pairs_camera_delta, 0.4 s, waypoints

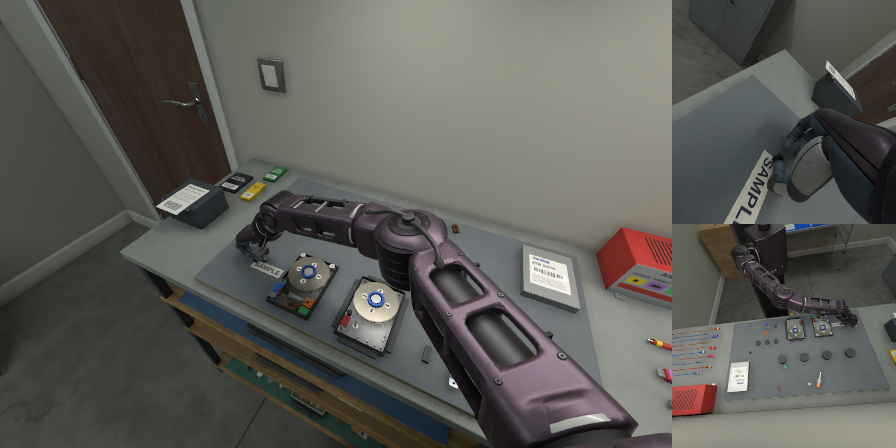R -195 83 663, 0 73 68, -89 -30 33, 8, tips 15 24 91, 15 54 92, 5 37 62, -8 34 55, -18 33 50. Base. Camera 1370, 0 -73 -68

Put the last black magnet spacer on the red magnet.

position x=+0 y=+1 z=+1 rotation rx=+0.0 ry=+0.0 rz=-0.1 grip=-7 thumb thumb_x=+0 thumb_y=+5 thumb_z=+0 index index_x=+0 index_y=-5 index_z=+0 middle middle_x=+0 middle_y=+0 middle_z=+0 little little_x=+0 little_y=+0 little_z=-1 | base forward=+0 left=+0 turn_left=+0.0
